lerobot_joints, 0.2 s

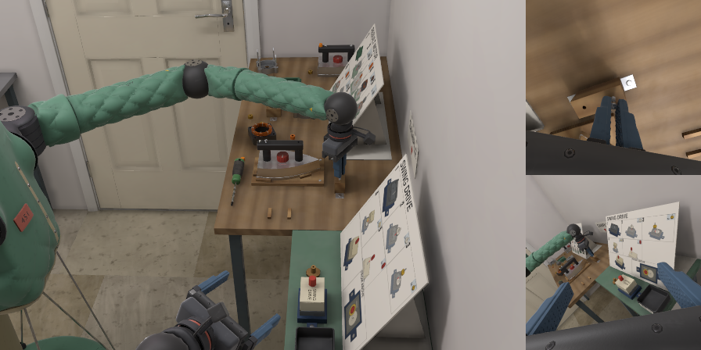R joints 29 56 13 110 -74 70 -8, 709 -487 317, 61 76 -22, 71 -65 -27, 110. L joints 90 32 -84 72 -92 95 1, 963 203 68, 1 0 -100, -64 -77 -1, 8. Torso joints 504. Base. Camera 757 -1247 1151, -1 80 -60, 100 -3 -5
{"right_j1.pos": 29.3, "right_j2.pos": 56.4, "right_j3.pos": 13.1, "right_j4.pos": 110.3, "right_j5.pos": -73.8, "right_j6.pos": 70.3, "right_j7.pos": -7.9, "right_grip.pos": 100, "left_j1.pos": 90.1, "left_j2.pos": 32.1, "left_j3.pos": -84.3, "left_j4.pos": 72.5, "left_j5.pos": -92.2, "left_j6.pos": 94.7, "left_j7.pos": 0.5, "left_grip.pos": 7, "t1.pos": 504.0, "forward.pos": 0.0, "left.pos": 0.0, "turn_left.pos": 0.0}

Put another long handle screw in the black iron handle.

{"right_j1.pos": 29.3, "right_j2.pos": 56.4, "right_j3.pos": 13.1, "right_j4.pos": 110.3, "right_j5.pos": -73.8, "right_j6.pos": 70.3, "right_j7.pos": -7.9, "right_grip.pos": 100, "left_j1.pos": 90.7, "left_j2.pos": 32.0, "left_j3.pos": -84.1, "left_j4.pos": 72.4, "left_j5.pos": -91.9, "left_j6.pos": 95.4, "left_j7.pos": 0.5, "left_grip.pos": 0, "t1.pos": 504.0, "forward.pos": 0.0, "left.pos": 0.0, "turn_left.pos": 0.0}
